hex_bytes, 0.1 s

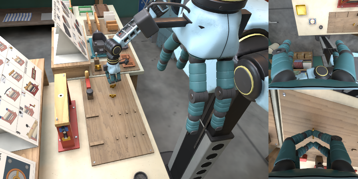R -62 779 869, 0 100 0, 47 0 -88, 0, tips 19 -9 127, 19 5 125, -19 6 126, -19 -7 126. L 97 217 234, 0 100 0, -22 0 98, 112, tips 19 66 131, 19 -66 131, -19 -66 131, -19 66 131. Base. Camera 1636, 5 69 72, 100 -7 0

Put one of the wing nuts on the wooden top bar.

7F7801817800800800D3A800800800800800800800800800800800800800800800800800800000800800800800800800800800800800800800800800800
